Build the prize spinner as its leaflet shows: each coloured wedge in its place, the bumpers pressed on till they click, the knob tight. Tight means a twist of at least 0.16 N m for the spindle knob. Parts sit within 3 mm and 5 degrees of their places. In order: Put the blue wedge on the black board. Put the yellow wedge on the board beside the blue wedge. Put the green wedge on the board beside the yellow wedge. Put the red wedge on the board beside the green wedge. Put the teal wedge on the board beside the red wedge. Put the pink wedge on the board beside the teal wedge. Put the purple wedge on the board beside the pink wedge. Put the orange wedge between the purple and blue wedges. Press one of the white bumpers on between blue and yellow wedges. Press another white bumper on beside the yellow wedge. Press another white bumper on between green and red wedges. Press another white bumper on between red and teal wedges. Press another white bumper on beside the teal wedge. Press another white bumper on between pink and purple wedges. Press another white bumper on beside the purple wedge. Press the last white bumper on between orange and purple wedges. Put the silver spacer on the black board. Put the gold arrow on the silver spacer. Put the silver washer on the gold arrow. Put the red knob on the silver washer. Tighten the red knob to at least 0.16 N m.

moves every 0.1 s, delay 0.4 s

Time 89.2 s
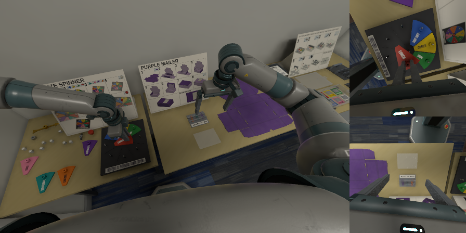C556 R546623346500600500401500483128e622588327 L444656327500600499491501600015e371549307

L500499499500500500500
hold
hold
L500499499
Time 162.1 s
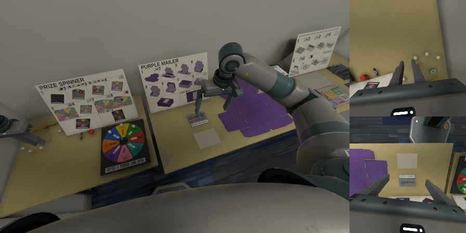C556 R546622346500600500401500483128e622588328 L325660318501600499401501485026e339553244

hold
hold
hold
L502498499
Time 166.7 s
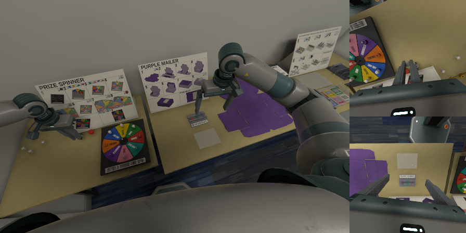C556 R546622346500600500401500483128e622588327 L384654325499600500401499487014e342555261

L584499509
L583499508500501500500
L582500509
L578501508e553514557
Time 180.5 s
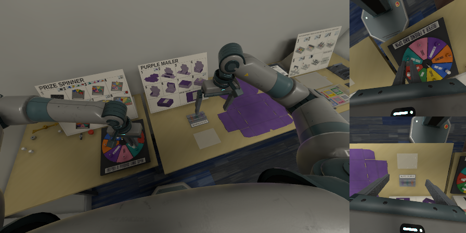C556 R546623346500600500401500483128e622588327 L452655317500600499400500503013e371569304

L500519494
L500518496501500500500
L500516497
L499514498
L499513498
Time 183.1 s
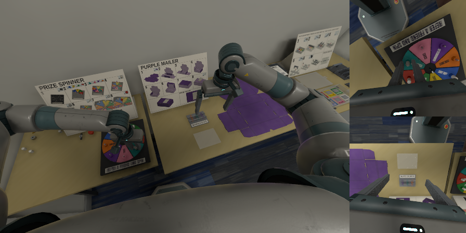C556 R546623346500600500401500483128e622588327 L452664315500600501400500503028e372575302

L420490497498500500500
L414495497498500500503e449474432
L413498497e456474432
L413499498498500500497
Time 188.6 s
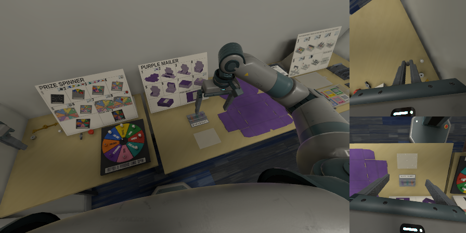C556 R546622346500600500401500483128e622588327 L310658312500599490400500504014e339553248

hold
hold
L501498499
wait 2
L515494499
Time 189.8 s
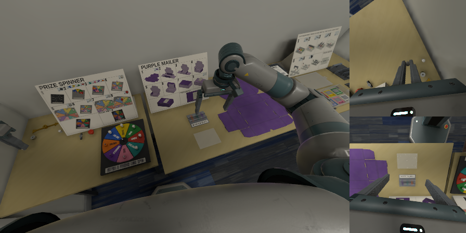C556 R546622346500600500401500483128e622588327 L314657312500599490400500504014e339552246

L590499494
L591499494
L591499494500501499500
L591499494
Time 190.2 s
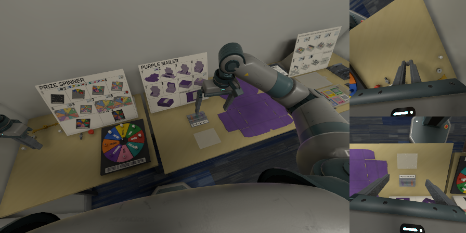C556 R546622346500600500401500483128e622588328 L337653311499600490400499504014e338551240

L591499494e509507542
L590499494500501499500e512508549
L590499494e517510557
L590499494e521514561
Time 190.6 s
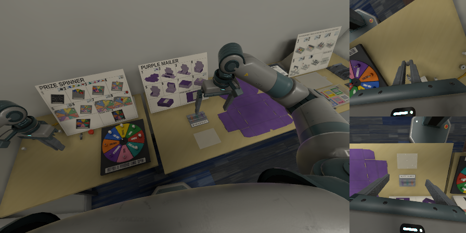C556 R546622346500600500401500483128e622588327 L366653310499600490400499505014e338551244

L590499494500501499500e528517567
L589500494e534520570
L585501494e539521569
L572502495
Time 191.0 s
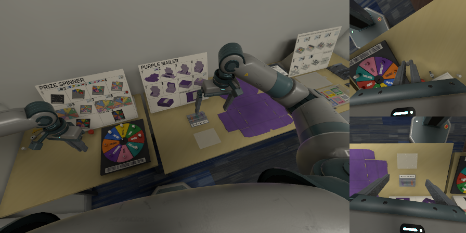C556 R546622346500600500401500483128e622588327 L395653309499600491400499506014e341554258

L556502495
L534501497
L517500497
hold
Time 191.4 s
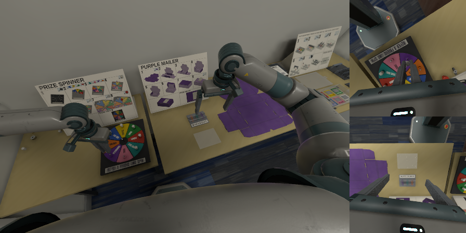C556 R546622346500600500401500483128e622588327 L424653307499600491400499507014e351560280

hold
hold
hold
hold
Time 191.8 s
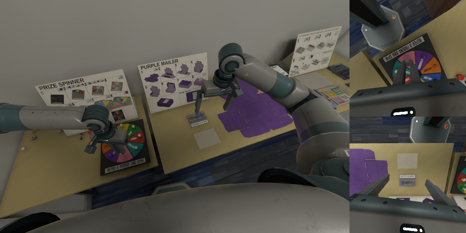C556 R546623346500600500401500483128e622588327 L439654306499600491400500507014e360565292

L500500499
L499501499
hold
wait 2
L499507495
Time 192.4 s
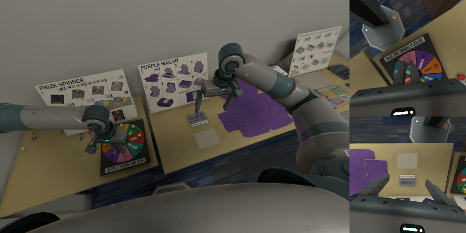C556 R546623346500600500401500483128e622588327 L439654306500600491400500507014e360565292

L499515492499500500500
L499519492
L499518494
L500516497
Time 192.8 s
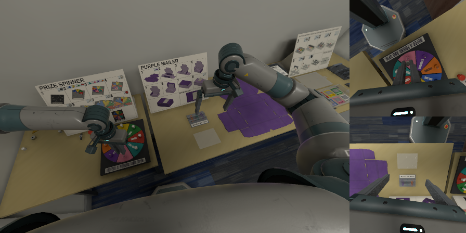C556 R546623346500600500401500483128e622588327 L439655306500600491400500507014e360565292

L500515498
L500514498
L500512499
L500508499
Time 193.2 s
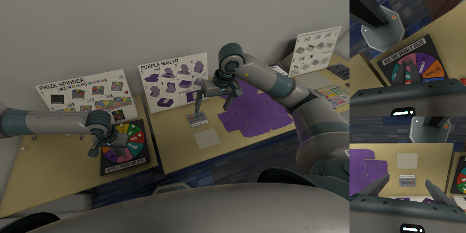C556 R546623346500600500401500483128e622588327 L438661304500599490400500507014e360569291

hold
hold
hold
L499502499
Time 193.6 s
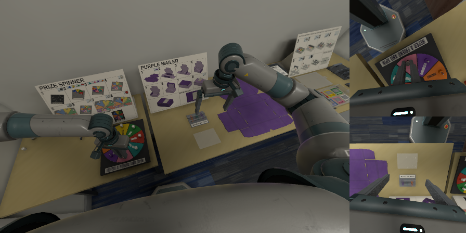C556 R546623346500600500401500483128e622588327 L438664304500599490400500507014e360571291

L499499499
L499498499
hold
hold
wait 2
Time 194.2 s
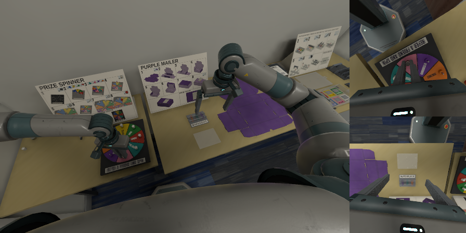C556 R546623346500600500401500483128e622588327 L438664304500599490400500507014e360571291

L499498499500500501514
hold
hold
hold
L499492499500501500500e499493502
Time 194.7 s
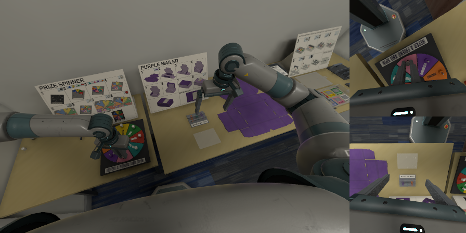C556 R546623346500600500401500483128e622588327 L438664304500599490400500507014e360571290

L496480500e494485499
L480473503501503500500e484476487
L456474508502506500500e471468468
L434483512503509499500
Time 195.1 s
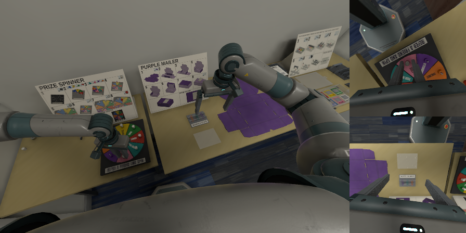C556 R546623346500600500401500483128e622588327 L438664304499599490400500507028e361571291

L420491515503512499500
L414496516504513499500
L413498517505515500500
L413499517505516500500
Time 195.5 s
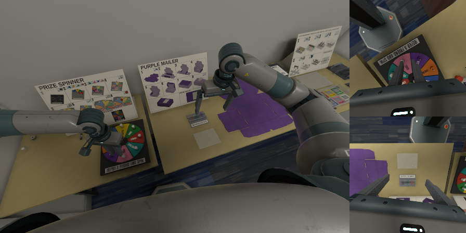C556 R546623346500600500401500483128e622588327 L430656305499600491401500511028e356564287

L414499518505517499500e483486448
L413499518505518499500e487488454
L413499518505518499500e491490463
L413499519506518499500e494491472
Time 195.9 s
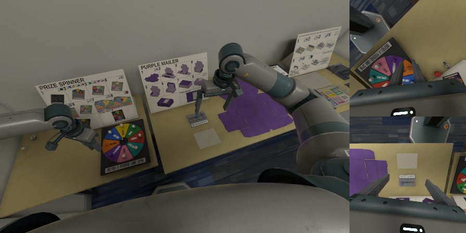C556 R546622346500600500401500483128e622588327 L403655311499600496403501526028e344556266

L414499521505517499500e496494480
L416498524505517498500
L417498528505516498500
L427503537504515499500
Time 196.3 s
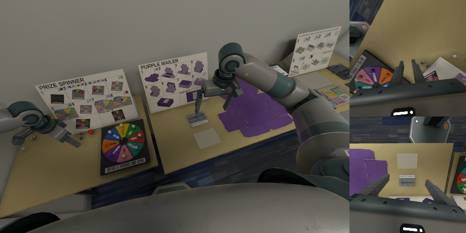C556 R546622346500600500401500483128e622588327 L374655317501600501410501544028e339552249

L443512549504513499500
L462521552503511500500
L479528545502507500500
L490525530
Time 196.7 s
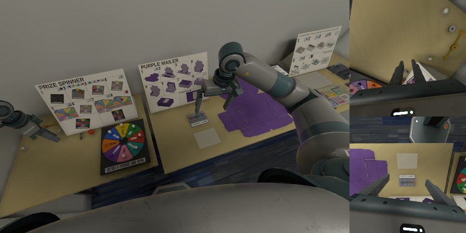C556 R546622346500600500401500483128e622588328 L346655325505600505420501560028e338550244

L497517515501502501500
hold
hold
hold
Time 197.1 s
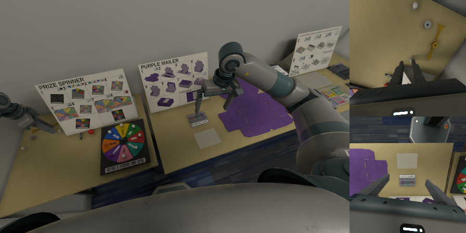C556 R546622346500600500401500483128e622588327 L333661340507599507427501569028e342555258

hold
hold
hold
L502498499
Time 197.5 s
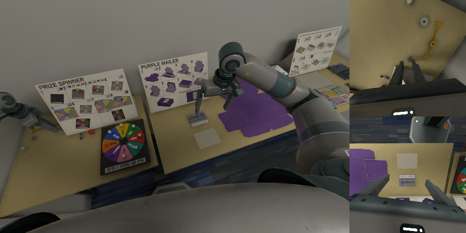C556 R546622346500600500401500483128e622588328 L332665343507599508428500570028e344558264

L503498499
hold
hold
hold
L500508500500499500500e504503509
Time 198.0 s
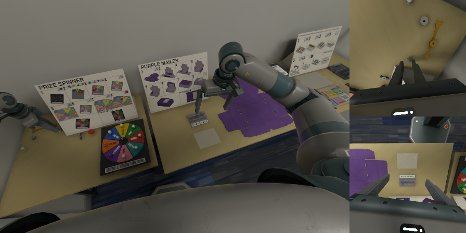C556 R546622346500600500401500483128e622588327 L332665343507599508428500570028e344558263

L499516500
L499521500
L500519499
L501512499500500500500
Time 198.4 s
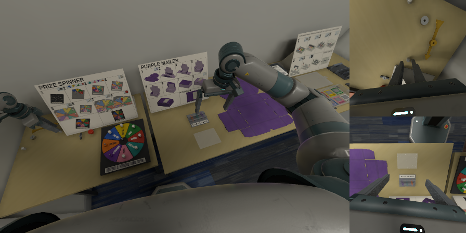C556 R546622346500600500401500483128e622588327 L333665343507599508428500570028e344558263

L501505499500500500472
hold
hold
hold
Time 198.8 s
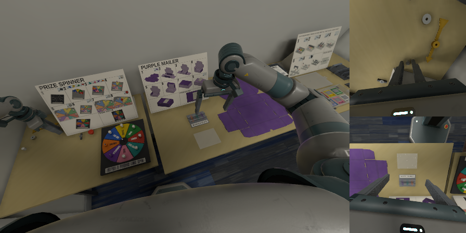C556 R546623346500600500401500483128e622588327 L332672343507599507428500569028e345561266

L501496499
L501484499
L501469499
L501458499
L501456499
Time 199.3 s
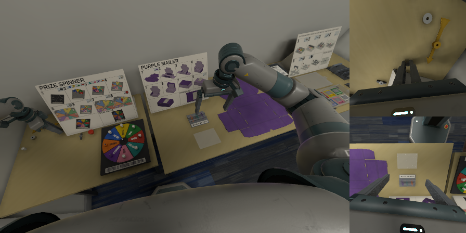C556 R546622346500600500401500483128e622588327 L332673343507599507428500569013e346562267

L501467499
hold
hold
hold
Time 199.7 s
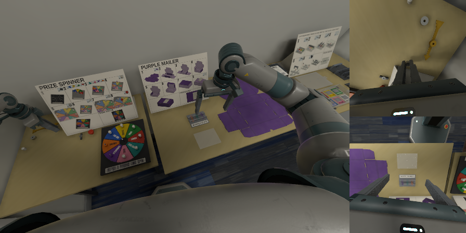C556 R546622346500600500401500483128e622588327 L332662343507599508428500569013e343557263

hold
hold
L504492489e497493493
L509487477
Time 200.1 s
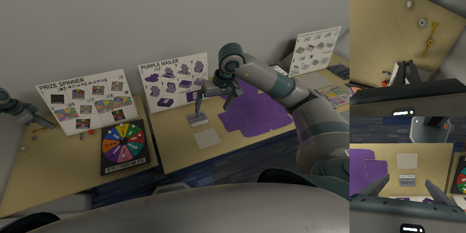C556 R546623346500600500401500483128e622588327 L332658343507599507428500569013e343555262

L518484460
L529487448500501500500
L545491448
L560495456
L572498466499501499500
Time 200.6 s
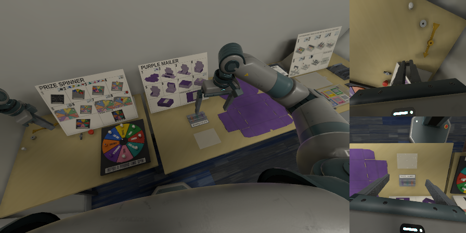C556 R546623346500600500401500483128e622588327 L334656339507599508428500569013e341552255

L578499473499502499500
L580499477e500500502
L581499479e501500510
L581499480500501499500
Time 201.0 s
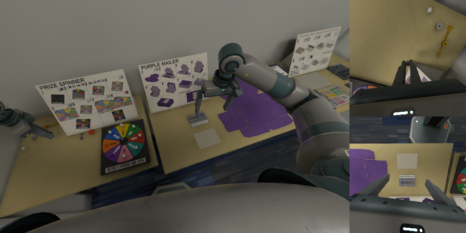C556 R546623346500600500401500483128e622588328 L345653326506599508428499569013e338551243

L581499481
L581499481499502499500
L580499482
L578500482e511511546
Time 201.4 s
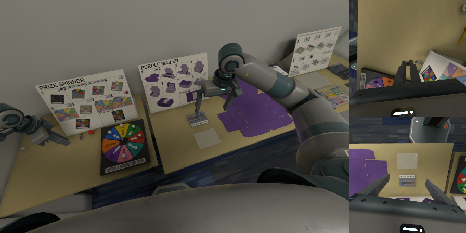C556 R546622346500600500401500483128e622588327 L370653318506600508429499570013e338550240

L575501483500501500500
L563502485
L549502487
L530501492
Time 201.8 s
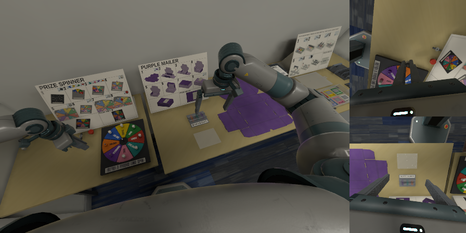C556 R546622346500600500401500483128e622588328 L396653312507600507430500571013e339553249

L515500495500500499500
hold
hold
hold
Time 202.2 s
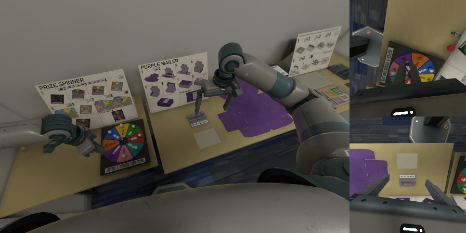C556 R546622346500600500401500483128e622588327 L417654307506600507431499572013e344557264

hold
hold
hold
L499500499
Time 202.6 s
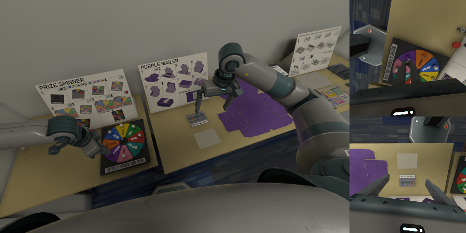C556 R546622346500600500401500483128e622588327 L421654306507600507431500572013e345558267

hold
hold
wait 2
L500507498
L500515498
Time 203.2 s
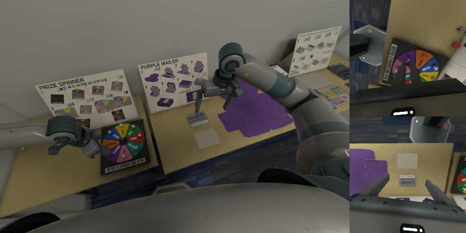C556 R546622346500600500401500483128e622588327 L421654306507600507431500572013e345558266

L499519498
L499518498
L500516499
L501515499
L501513499
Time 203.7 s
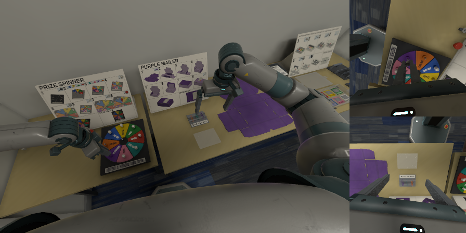C556 R546622346500600500401500483128e622588327 L421657306507600507431500572013e345559266

L500511499
L500507499
L500505499
hold
